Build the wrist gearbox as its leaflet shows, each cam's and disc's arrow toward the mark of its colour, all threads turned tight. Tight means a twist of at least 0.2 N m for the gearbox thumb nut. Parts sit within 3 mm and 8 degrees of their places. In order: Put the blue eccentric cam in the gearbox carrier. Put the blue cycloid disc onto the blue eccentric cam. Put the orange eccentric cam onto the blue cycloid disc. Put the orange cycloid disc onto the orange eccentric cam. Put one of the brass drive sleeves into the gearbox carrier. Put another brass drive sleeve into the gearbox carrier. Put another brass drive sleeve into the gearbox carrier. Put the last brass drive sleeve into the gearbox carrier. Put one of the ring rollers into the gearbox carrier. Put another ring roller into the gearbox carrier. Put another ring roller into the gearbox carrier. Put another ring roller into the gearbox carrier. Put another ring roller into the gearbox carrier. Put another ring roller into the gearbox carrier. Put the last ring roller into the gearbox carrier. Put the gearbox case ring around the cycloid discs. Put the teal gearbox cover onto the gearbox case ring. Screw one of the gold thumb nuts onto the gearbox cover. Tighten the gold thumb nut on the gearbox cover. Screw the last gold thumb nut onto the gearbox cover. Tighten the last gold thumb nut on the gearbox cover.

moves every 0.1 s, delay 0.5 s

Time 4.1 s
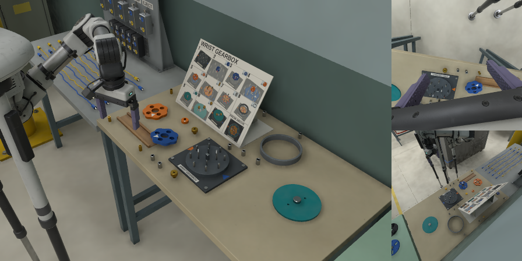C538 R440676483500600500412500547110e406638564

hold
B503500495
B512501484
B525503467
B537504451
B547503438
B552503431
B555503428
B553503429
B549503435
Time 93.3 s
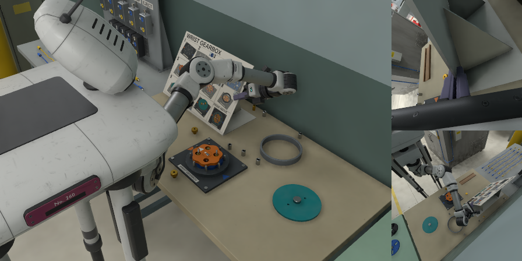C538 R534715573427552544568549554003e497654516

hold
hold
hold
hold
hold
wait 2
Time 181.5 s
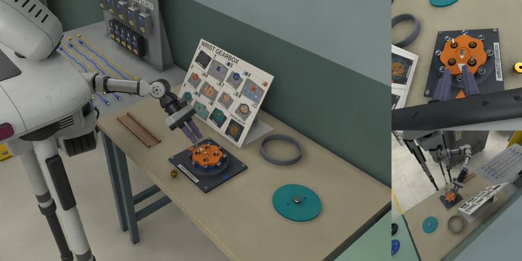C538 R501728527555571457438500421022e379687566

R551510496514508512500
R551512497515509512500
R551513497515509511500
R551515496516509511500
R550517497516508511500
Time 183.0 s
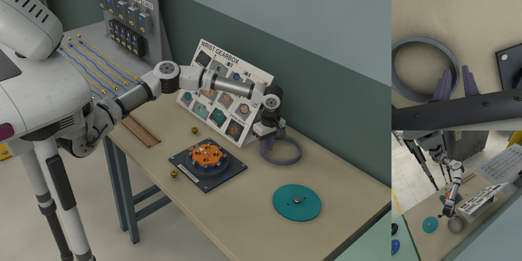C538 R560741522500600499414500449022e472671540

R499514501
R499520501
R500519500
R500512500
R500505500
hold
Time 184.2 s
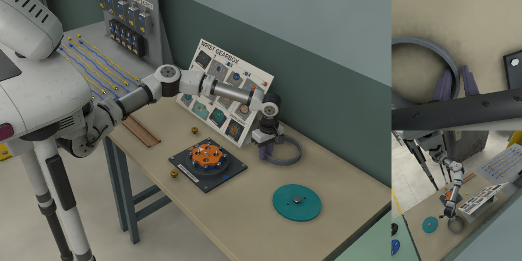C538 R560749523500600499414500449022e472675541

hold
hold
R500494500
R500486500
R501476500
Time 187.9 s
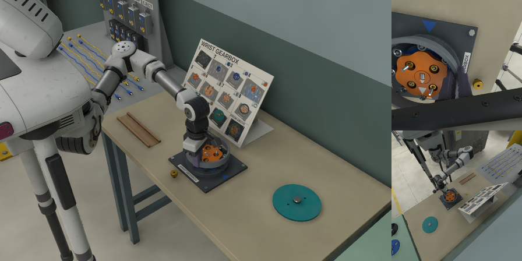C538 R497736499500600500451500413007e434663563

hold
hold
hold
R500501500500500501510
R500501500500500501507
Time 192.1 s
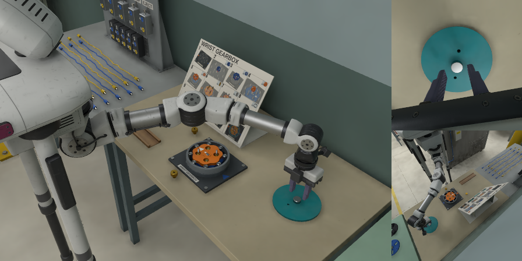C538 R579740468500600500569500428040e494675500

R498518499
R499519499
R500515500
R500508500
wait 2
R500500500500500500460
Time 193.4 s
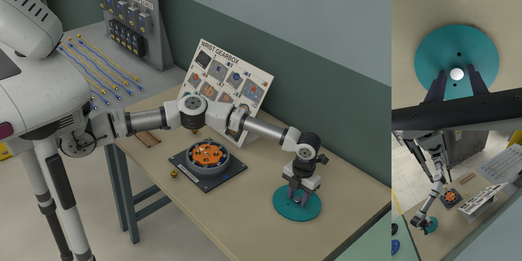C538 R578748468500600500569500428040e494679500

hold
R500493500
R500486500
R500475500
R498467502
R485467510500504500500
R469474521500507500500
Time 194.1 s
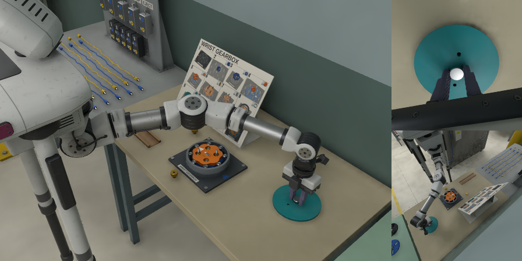C538 R578747468500600500569500428025e494679500

R457482530500509500500
R452486532500510500500
R451488532500511500500
R451488533500511500500
R450488533500510501500
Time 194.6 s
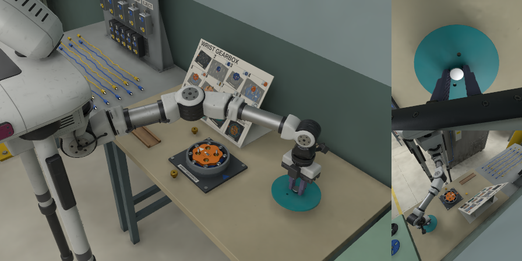C538 R573735471500600500565500424025e490670509

R450489533500510501500
R450490533500511501500
R450491534500511501500e454492537
R450492533500510500500e452494534
R450494533500510500500
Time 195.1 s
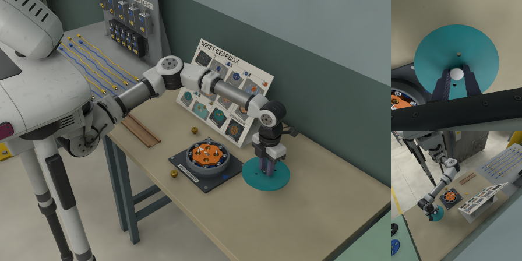C538 R546728489501600500550500413025e472660536

R450495533501510500500
R452497532500510501500
R461502526500508501500
R471507519500505501500
R485506510
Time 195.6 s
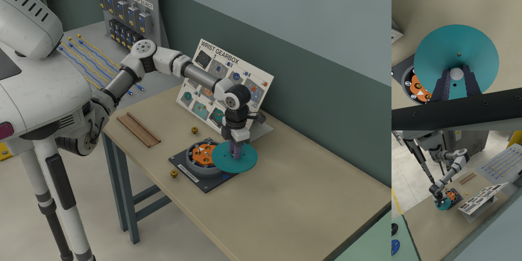C538 R521725505501600500533500406025e448656554

R494502504500501500500
hold
hold
R500502500
R500506500
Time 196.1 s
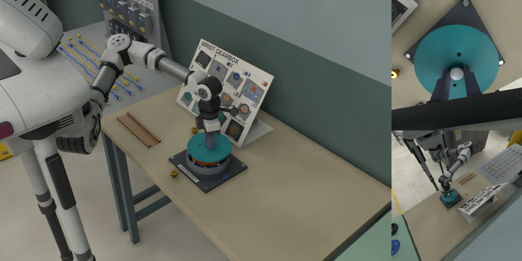C538 R506727515500600500524500403025e430655562

R500508500
R500508500
R500510500
R500512500
R500511500
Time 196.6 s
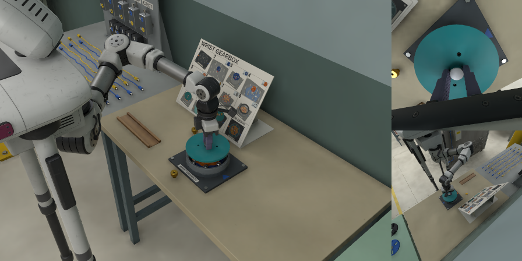C538 R506728515500600500524500403025e430656562

R500507500
R500503500
hold
hold
R500501500501500500510
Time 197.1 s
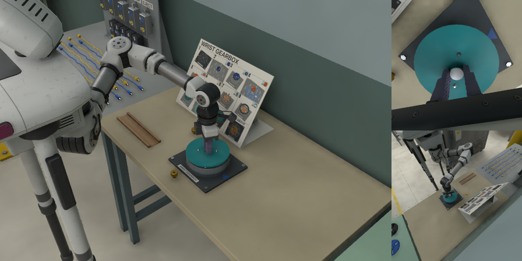C538 R506734515500600500524500403025e431659563

R500501500501500500508
hold
hold
hold
hold
R500494500
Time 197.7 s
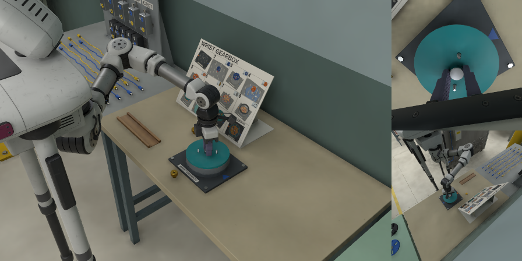C538 R506735515501600500523500403025e430660563

R500485500
R496481498500496500500
R490484495500490500500
R484490492500485500507e490495501
R480495490500482500500e489505505
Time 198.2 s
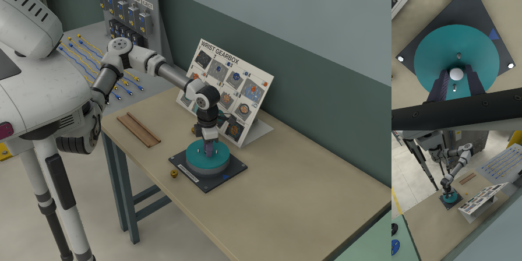C538 R506734515500600501523500403033e431659563

R478498488499482500500e490509505
R478500488500482501500e491502503
R478502488500481501500
R478504488500481501500
R478505489500481500500e489498502
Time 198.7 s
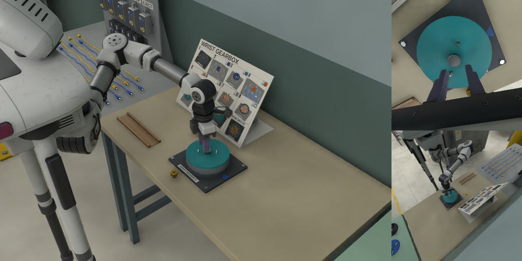C538 R501728512501600501541500409039e426656563

R478506489500482500500e491509505
R479509489500482500500e493513506
R480511489499482500500e494507503
R481513490500481500500e495501501
R481514490500481501500
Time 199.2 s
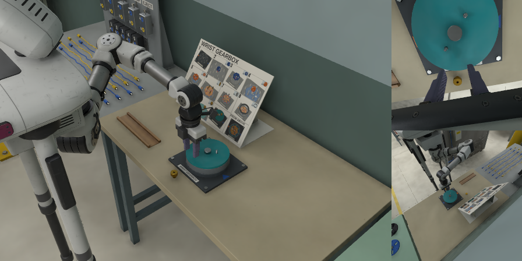C538 R490729506500600501568500427040e422655564

R484515492500484501500
R489515495500488500500
R494511497500492500500
hold
R500501499
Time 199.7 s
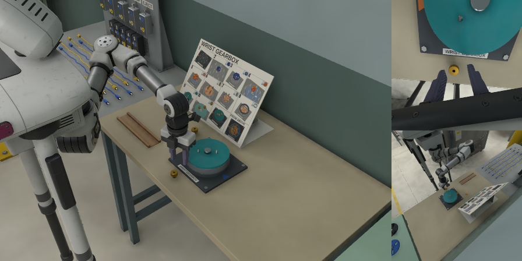C538 R479735500499600500589501455040e419658565

hold
hold
R500509500
R500518500
R500520500
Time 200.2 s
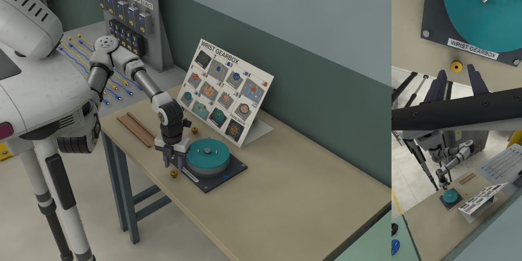C538 R477739499499600500593501464040e419659565

R500514500
R499507500
hold
hold
R500500500500500500460
hold
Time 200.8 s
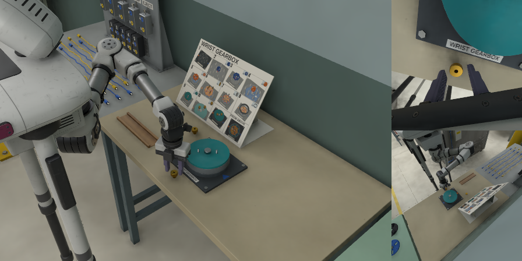C538 R477745499499600500593501464040e421662566

hold
hold
hold
hold
hold
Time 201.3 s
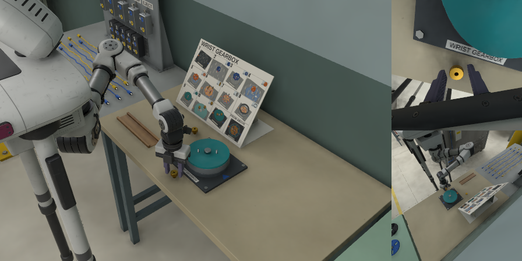C538 R476746499499600500593501463032e421662566

hold
R501494500
R500486500
R500477500
R500472500500499500500
R504473503500493500500
R508478507500487500500
R512483510500483500500e496494499
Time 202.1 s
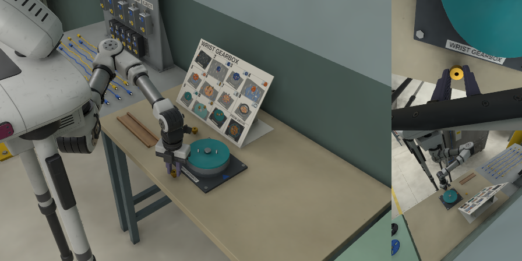C538 R477743499499600500593501463024e420661566

R515486511500481500500e501504501
R517487512500480500500e502511504
R518488513500480500500e503507502
R518488514500481500500
R518489514500481500500
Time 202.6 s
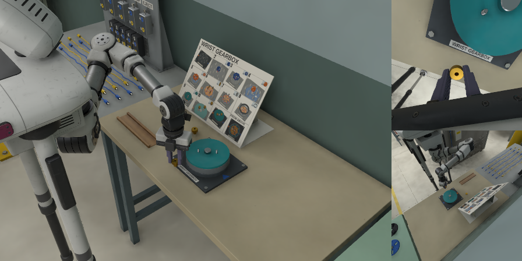C538 R480731502500600500598500481024e417655564

R518490514500481500500
R518492514500481500500
R519495515501481499500
R519498514501481499500
R515504511500484500500
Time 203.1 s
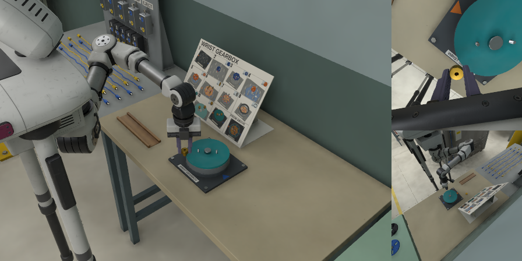C538 R488725508499600500599501512024e418656565

R510507508500489500500
R505506504500494500500
R502502502
hold
R500500500
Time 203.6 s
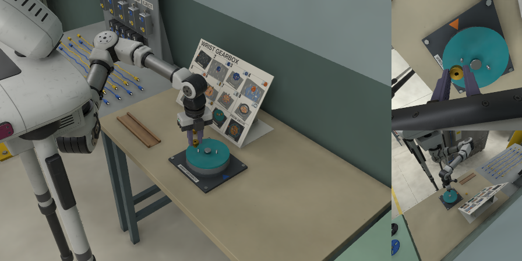C538 R497724515499600500590500543024e421653563

hold
R500502500
R499505500
R499508500
R499509500
R500509500
R500509499
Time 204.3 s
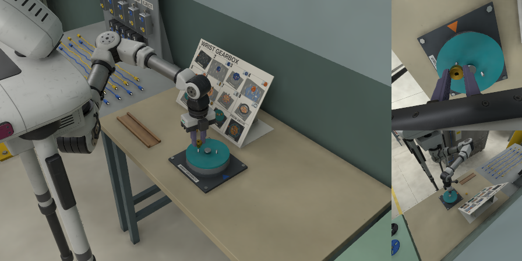C538 R498726516499600500588500548024e422654563

R500507499
hold
R500502500
hold
hold
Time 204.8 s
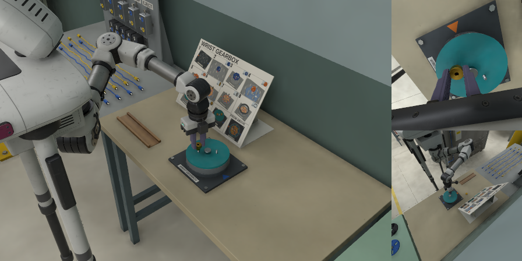C538 R498730516499600500588501548024e422655564

R500502500500523500500e500511504
R500502500500546500500
R500502500500559500500
R500502500500560500500
R500502500499561500500
R500502500499561500500
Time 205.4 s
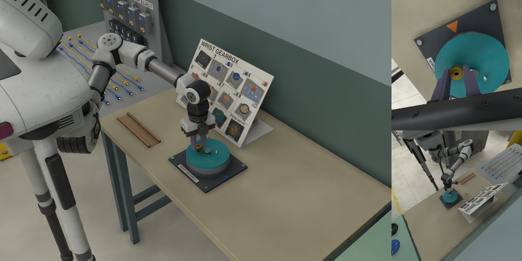C538 R498730516499600500592500539024e423657564

R500502500499561500500
R500502500500561500500
R500501500500561500500
R500501500500561500500
R500501500500560500500e502516502
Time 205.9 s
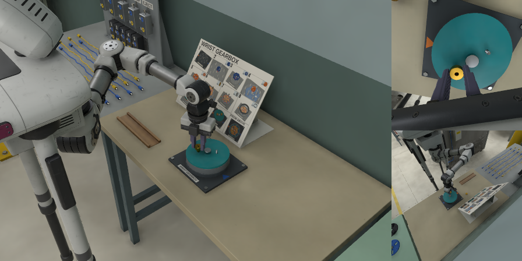C538 R498730516500600500581500441024e423664566

R500501501500560500500
R500501501500561500500
R500501501500561500500
R500501500500561501500
R500501500500561501500
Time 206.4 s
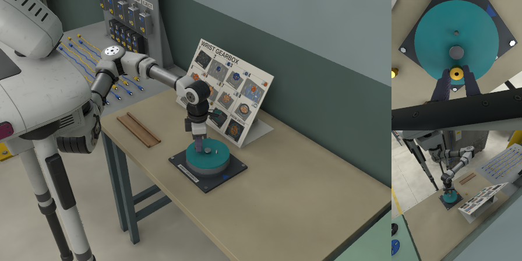C538 R498731516500600500480500402024e423670567

R500501501500561500500
R500501501500561500500
R500501501500561501500
R500501501500561501500
R500501501500560500500
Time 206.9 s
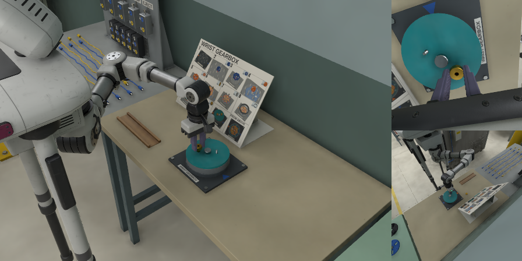C538 R498731516500600500409500459024e424675568

R500501501500560500500
R500501501500561500500
R500501501500561500500e503510499
R500501501500561500500
R500501501500556500510
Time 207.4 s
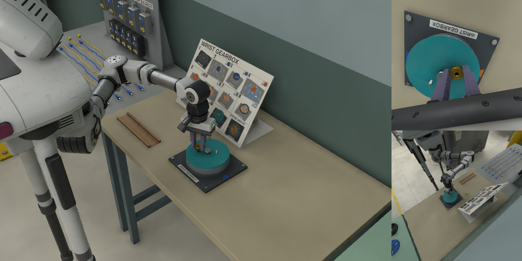C538 R498731516500600500418500558024e424679568

R500501501500537500507
R500501501500516500500
hold
hold
hold
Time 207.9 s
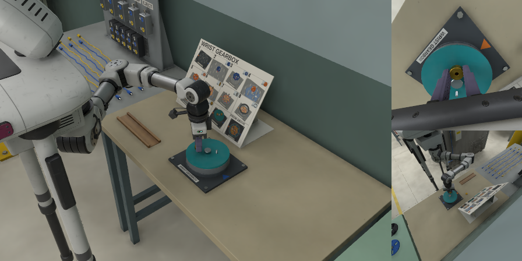C538 R498731516500600500515500599024e425683568

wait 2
R500500500500477500500
R500500500500454500500
R500500500500441500500
R500500500500440500500e501495499
R500500500500439500500
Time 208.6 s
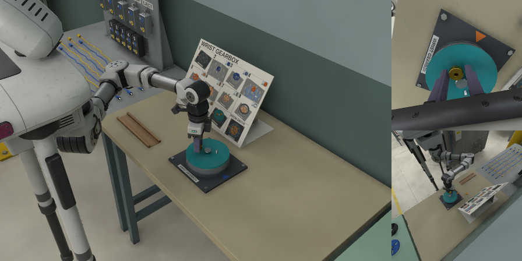C538 R498731516500600500522500598031e425684568

R500500500500440500500
R500500500500440500500
R500500500500440500500
R500500500500440500500e499495500
R500500500500440500500
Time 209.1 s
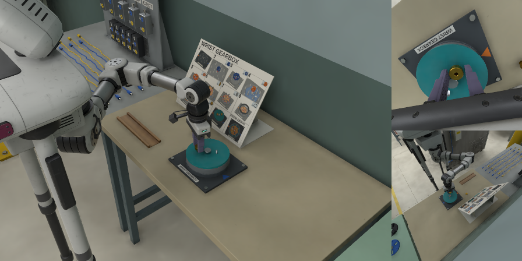C538 R498731516500600500444500583031e424681568

R500500500500440500500
R500500500500440500500
R499500500500440500500
R500500500500440500500e498493500
R500500500500440500500
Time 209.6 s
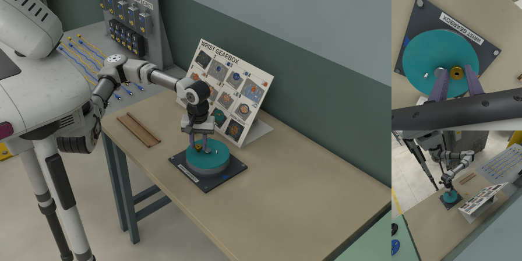C538 R498731516500600500400500493031e424677568

R500500499500440499500
R500500500500440500500
R500500500500440500500
R500500500500440500500e500490498
R500500500501440500500
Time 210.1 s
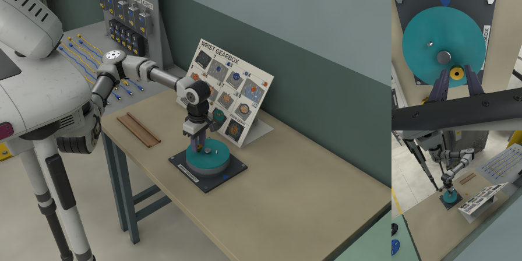C538 R498731516499600500456500410031e424673568

R500500499500440500500
R500500500500440500500
R500500500500440500500e499488497
R500500500501440500500
R500500499500440500500
